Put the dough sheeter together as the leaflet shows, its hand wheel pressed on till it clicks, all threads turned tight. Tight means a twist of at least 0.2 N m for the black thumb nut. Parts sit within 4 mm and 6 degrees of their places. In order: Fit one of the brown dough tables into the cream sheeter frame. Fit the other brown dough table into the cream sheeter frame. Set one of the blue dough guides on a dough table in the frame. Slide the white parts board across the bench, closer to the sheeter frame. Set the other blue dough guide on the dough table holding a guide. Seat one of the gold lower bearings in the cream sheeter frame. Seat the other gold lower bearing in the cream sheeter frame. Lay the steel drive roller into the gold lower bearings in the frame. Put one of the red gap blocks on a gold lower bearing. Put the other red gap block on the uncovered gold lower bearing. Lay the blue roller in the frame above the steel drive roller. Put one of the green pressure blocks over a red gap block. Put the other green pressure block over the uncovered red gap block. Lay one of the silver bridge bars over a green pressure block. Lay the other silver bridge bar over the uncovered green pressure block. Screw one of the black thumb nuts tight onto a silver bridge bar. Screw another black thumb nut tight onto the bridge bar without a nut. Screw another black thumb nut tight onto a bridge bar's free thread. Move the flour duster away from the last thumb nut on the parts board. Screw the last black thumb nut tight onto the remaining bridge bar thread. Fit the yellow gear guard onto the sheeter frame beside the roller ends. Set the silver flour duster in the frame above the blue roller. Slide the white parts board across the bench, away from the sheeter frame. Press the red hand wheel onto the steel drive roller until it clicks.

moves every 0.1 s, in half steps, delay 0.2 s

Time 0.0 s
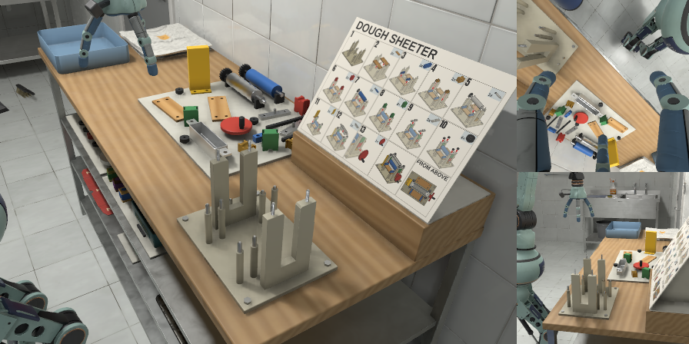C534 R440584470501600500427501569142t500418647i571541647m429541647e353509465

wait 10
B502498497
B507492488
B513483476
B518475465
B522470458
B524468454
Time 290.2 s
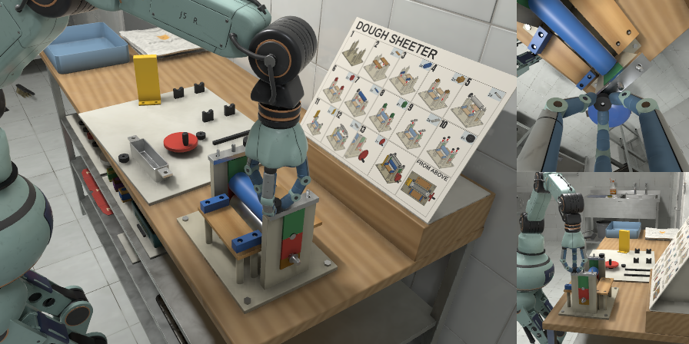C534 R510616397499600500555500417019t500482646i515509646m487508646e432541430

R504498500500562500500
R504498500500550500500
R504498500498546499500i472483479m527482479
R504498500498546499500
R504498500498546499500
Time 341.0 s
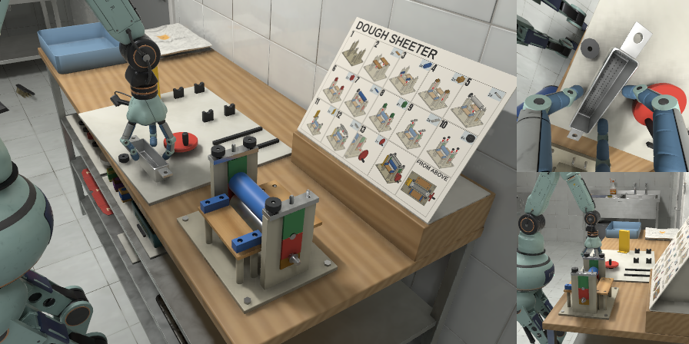C534 R440655495501600501582499557065t500459647i535520647m465520647e401518473

R498502499
Rt500505500i496498500m504498500
R500500500
Rt500505500i496497500m504498500
Rt500505500i496497500m504497500
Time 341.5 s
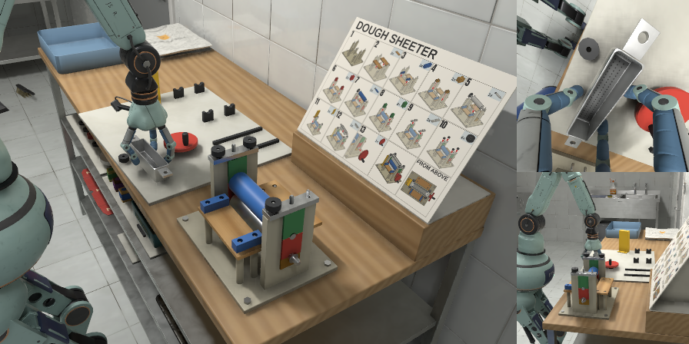C534 R440656495501600501582499557061t500461647i533519647m466520647e401518474

Rt500501500i496497500m504497500
Ri501500500m504497500
Ri501500500m504497500
Rm505497500
Rt500503499i497498499m503498499
Rt500509498i490494497m508494497
Rt500514496i484491495m513491494
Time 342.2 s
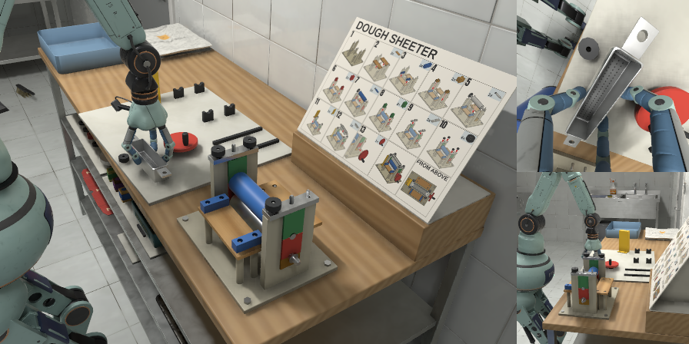C534 R440656495501600501582499557054t500463647i531518647m473517647e401518474

Rt500516495i485490494m515490493
Rt500517495i489490496m512489495
Rt500517495i494490497m508489496
Rt500516495i496490497m505488497
Ri496489497
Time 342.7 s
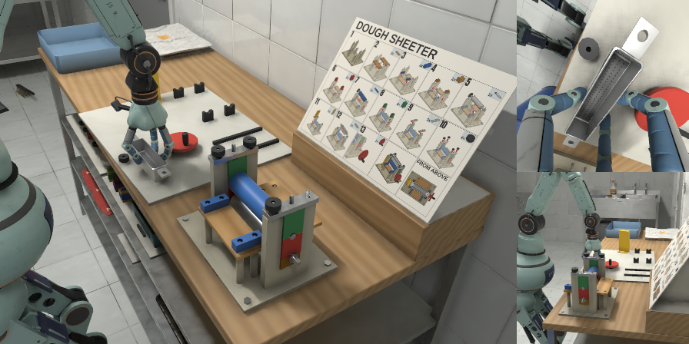C534 R440656495501600501582499557041t500465647i520516644m481515644e401518474

Rm504487496
R500496500i497489497
R500480500m503487496
R499464502498498499500
R494452510498488499500i498489498m502487497
R487450523500474500500
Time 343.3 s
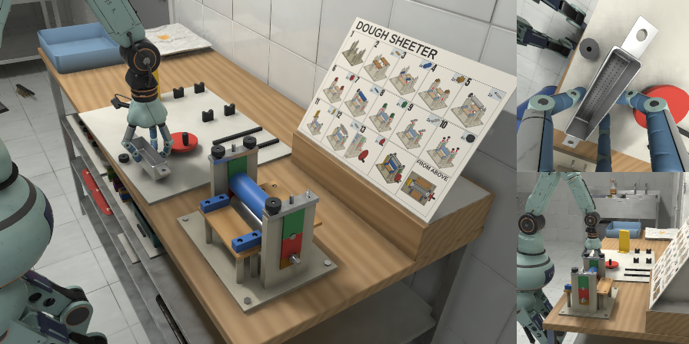C534 R440652495501600500582499557041t500464647i521515644m480514644e398516472

R481458538499458502500
R474470550499444502500i500489498m501487497
R471480559499434502500
R470486566500428500500
R472492568498426499500
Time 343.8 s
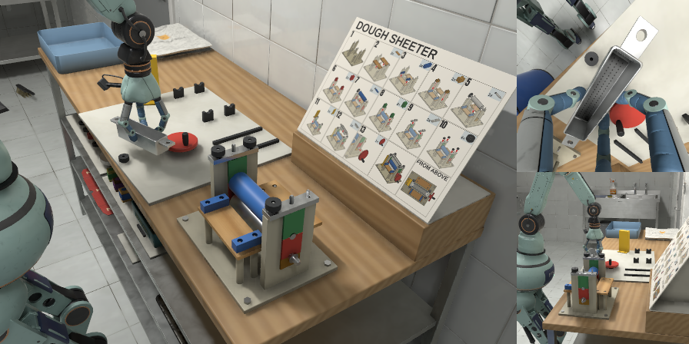C534 R434642507501600500550500586041t500463647i521514645m480514644e390513471

R475494572497424501500
R479498571499426502500
R482504570499426502500
R481510566499430502500
R483518562499436502500
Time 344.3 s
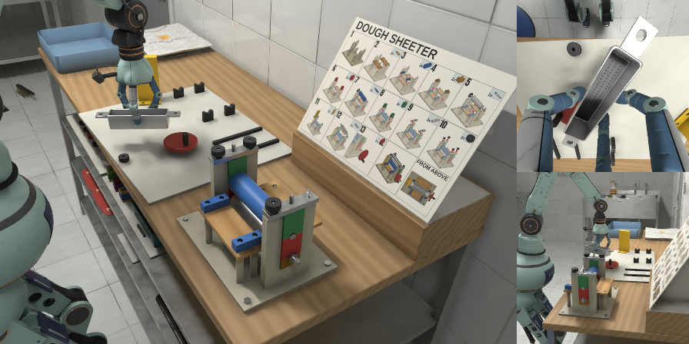C534 R427641526502600498482502598042t500463647i521514645m480513644e390516479

R488530549499450502500i500488498m501488498
R492540533500466500500
R495544518502482501500
R498540506
R500524500
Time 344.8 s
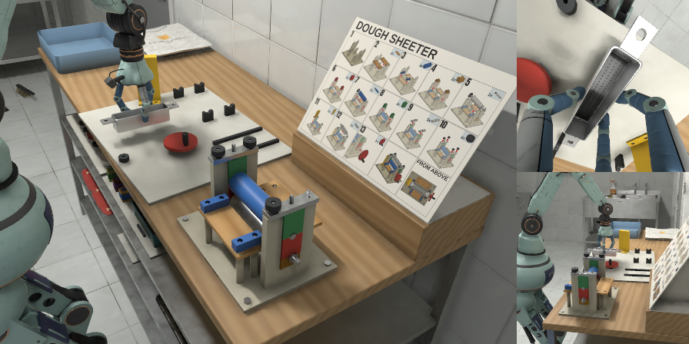C534 R424650537502600498444503583042t500463647i521514645m480513645e394521490

R501508498
hold
hold
hold
R499500502
R503504503
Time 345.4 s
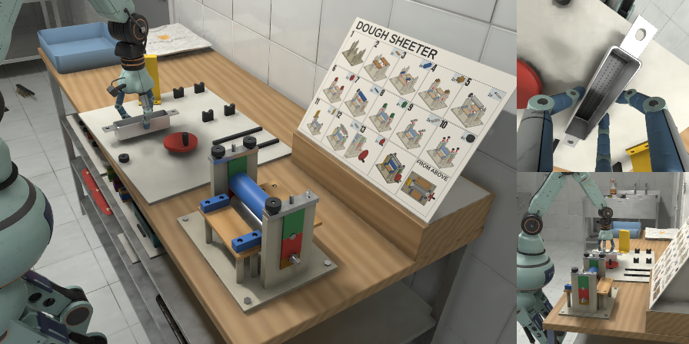C534 R424653537501600498444502583042t500463647i521513645m480513645e395523492

R504508506500498500500
R504508506
R503510503
R502510501t500519494i500489498
R500508500
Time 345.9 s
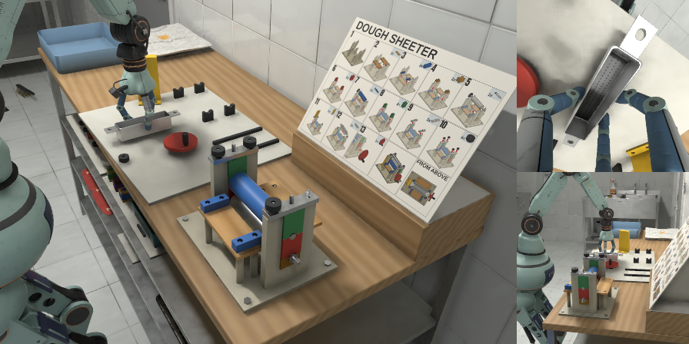C534 R425656538501600498443502582042t500463647i521513645m480513645e397524494

R500504500
hold
R500500500
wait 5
Rt500510498i499496499m501495499
Rt500499500i499500500m501500500
Rt500498500i502501500m498501500
Rt500496500i504502500m496502500
Rt500493500i513506501m486506501
Rt500493499i513506501m485506501
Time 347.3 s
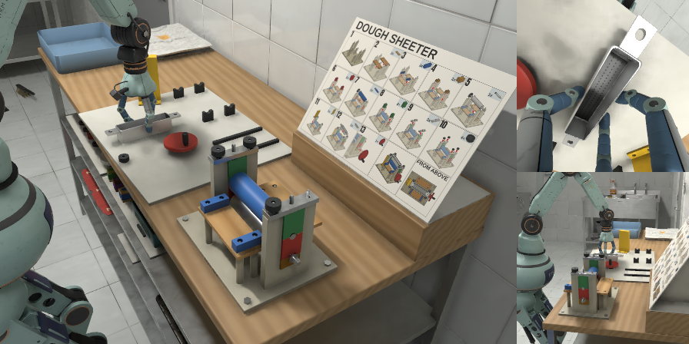C534 R425656538501600498443502582046t500460647i523515645m479515645e397525494

Rt500498499i510504501m489504501
Rt500504500
hold
hold
Rt500501500
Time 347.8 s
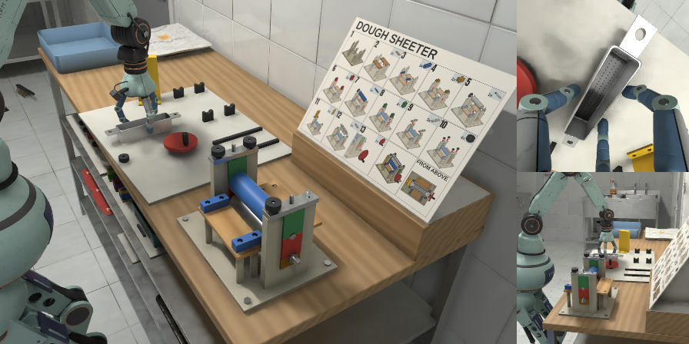C534 R425656538501600498443502582066t500457647i535520646m465520646e397525494

hold
hold
R500486500
R500470500
R500456500
R500450500
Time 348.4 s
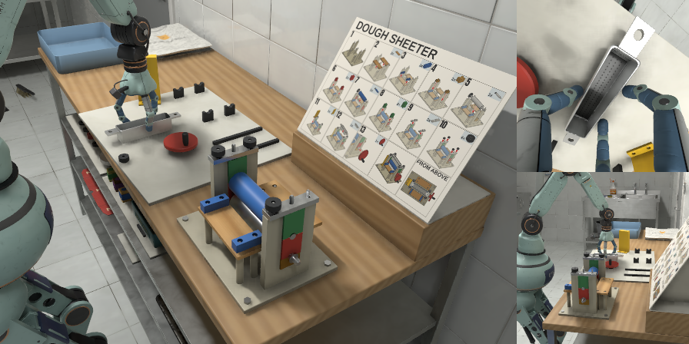C534 R425653538502600498443502582065t500459647i535520646m465520646e396523492

R499462502
R499480502
R500494500
hold
hold
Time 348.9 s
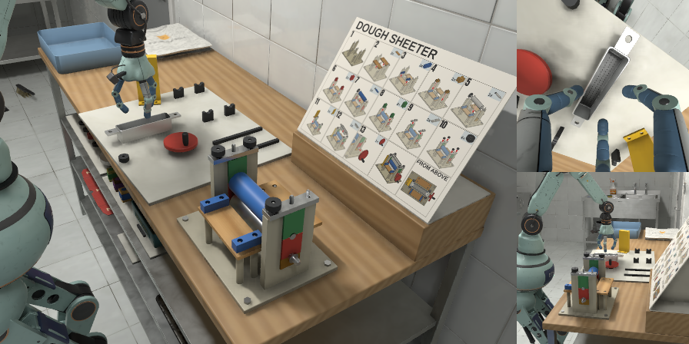C534 R425645539502600498443502582065t500459647i535520646m465520646e393520488

hold
B500496500
B500490500
B499483500
B499477500
B499472501
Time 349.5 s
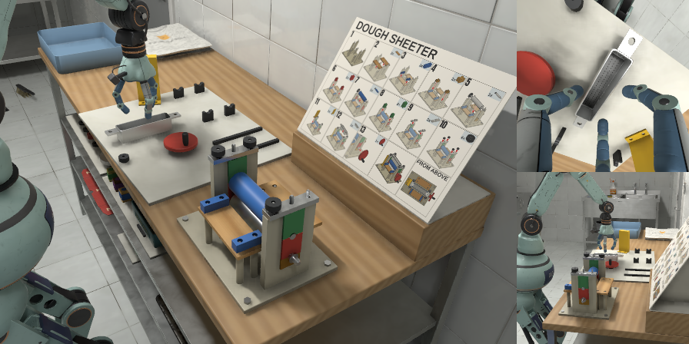C534 R427645535502600498443503582065t500459647i535520646m465520646e395520485

B499468501
B498467500
B498466500
B499469501
B499472501
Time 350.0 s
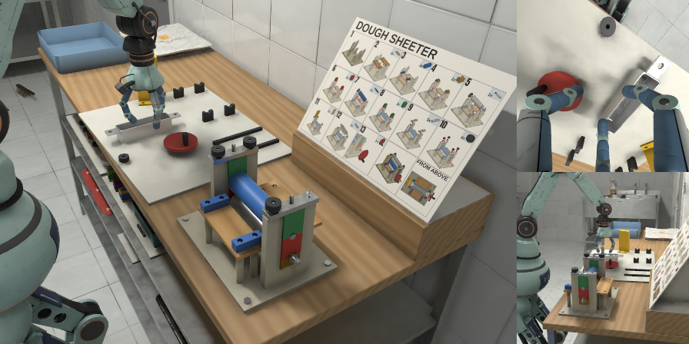C534 R435645520501600498443502582065t500459647i535520646m465520646e403520470

B499477500
B499482500
B500489500
B500495500
hold
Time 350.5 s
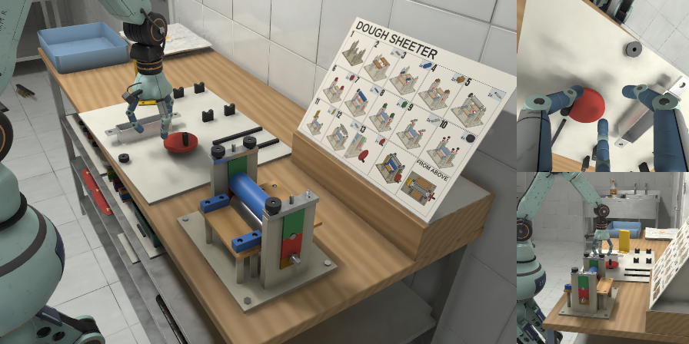C534 R441645510501600498443502582065t500459647i535520646m465520646e409520460

hold
hold
hold
R493502495500488500500
R486502492499474502500t500501500i499500500
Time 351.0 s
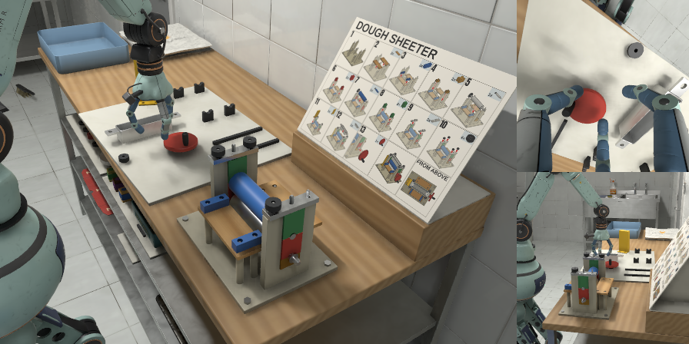C534 R441645510502600498442502582065t500459647i535520646m465520646e409520460

R479502488499462502500t500506499i494496499m506496499
R474504484501454503500t500504500i496498500m503498500
R472506483501452503500t500510497i488493497m512493497
R475506486499454502500t500503500i498499501m502499501
R477504487499456502500t500509498i490494497m510494497
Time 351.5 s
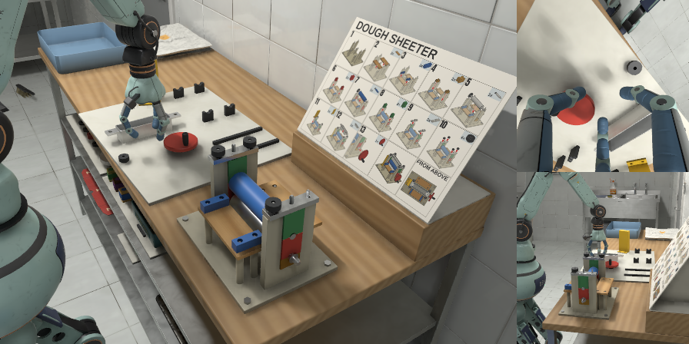C534 R435646507501600499418501557053t500465646i530517646m470517646e407518458

R475504486501456503500t500501502i500500502m500500502
R475506486502458501500t500504500i494496499m507496499
R477506487500458500500t500512496i485491494m516491494
R476506489499458502500t500503499i496498499m503498499
R475508488501456503500t500510497i489494496m510494496
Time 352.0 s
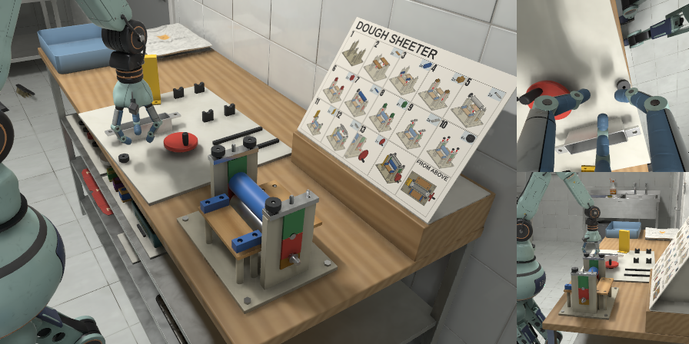C534 R429648503501600499402501519032t500474645i520511644m480511644e405517456

R472514485502450501500t500495503i508505504m492505504
R472518485502446501500
R476518489502454501500i509505504
R484516492502468501500
R493508497502484501500m498501501
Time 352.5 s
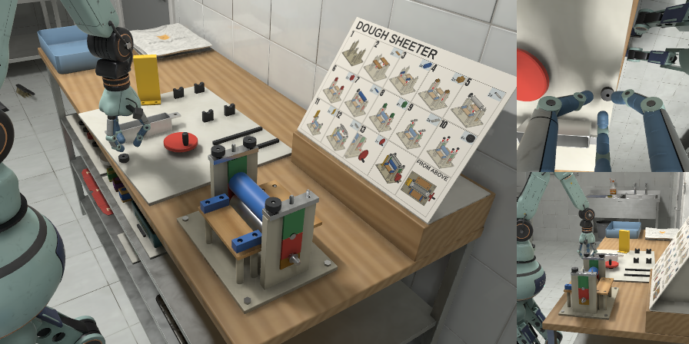C534 R422651500500600500403500474035t500474646i522513646m478513646e403516456

hold
R500500500500500500500
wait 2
R499516502
R499532504
R499534502498500499500
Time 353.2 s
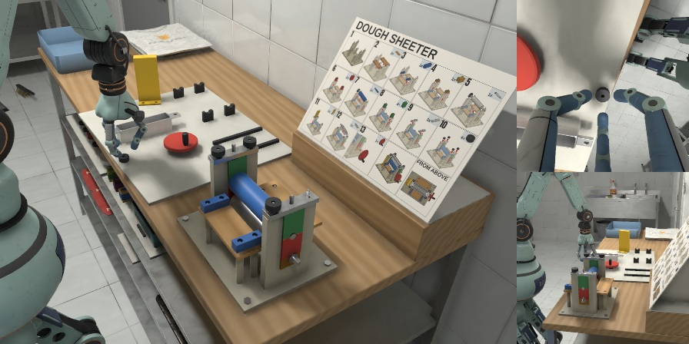C534 R421654499500600501406500467038t500473646i523513647m477514647e404517457

R499526502
R498514499
hold
hold
Rt500504500i496498500m504497500
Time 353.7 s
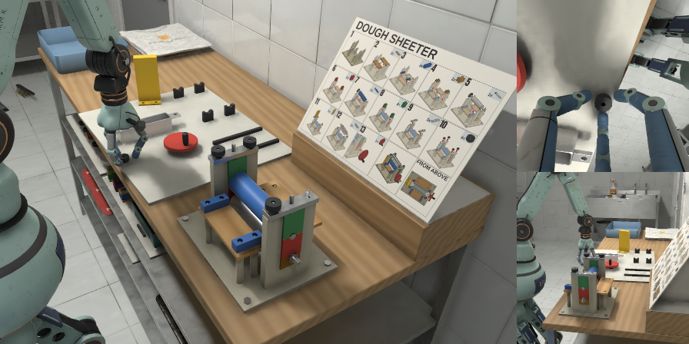C534 R420660500500600500406500467038t500473646i523513647m477514647e406520462

hold
Rt500504500i496497500m505497500
Rt500504500i496497500m505498500
Rt500504500i496497500m505498500
Rt500504500i495498500m505498500
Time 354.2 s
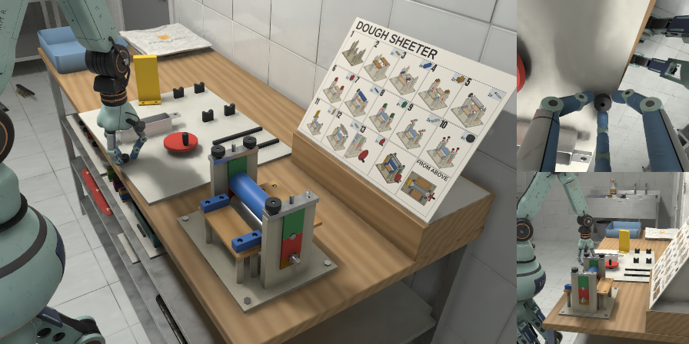C534 R420660500500600500406500467029t500477646i520511647m481511647e406520462

Rt500504500i495498500m505497500
Rt500502499i496498498m503498498
Rt500505498i493496496m507495496
Rt500508496i489494493m511493493
Ri489494494
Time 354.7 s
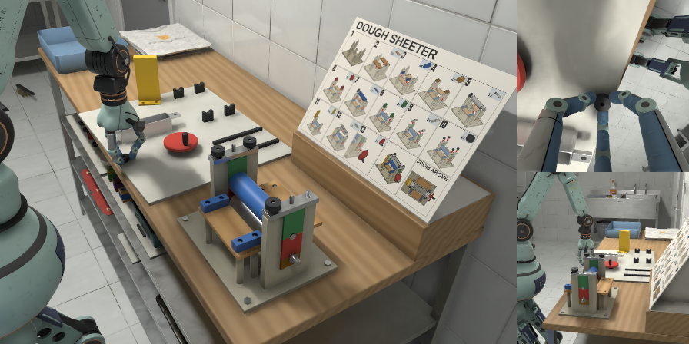C534 R420660500500600500406500467022t500480647i516509647m484509647e406520462

hold
Ri490494495
Rm511495495
hold
R500496500
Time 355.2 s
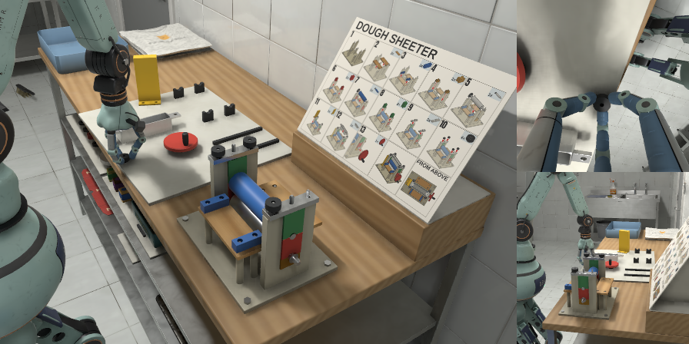C534 R420660500500600500406500467021t500481646i516508646m484509646e406520462

R502480501
R505460498
R515444489500504500500
R528434477500508500500
R551428457500512500500
